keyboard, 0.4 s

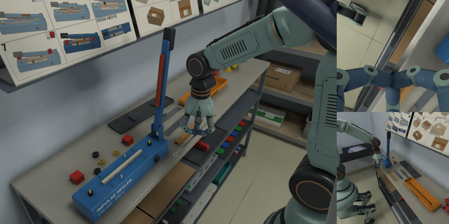R 102 534 655, 0 100 0, -79 0 61, 1, tips 0 -9 132, 6 4 132, -7 4 132. Base. Camera 1489, 1 57 82, 100 -1 0

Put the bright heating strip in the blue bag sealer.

> x1 B -13 47 0.0
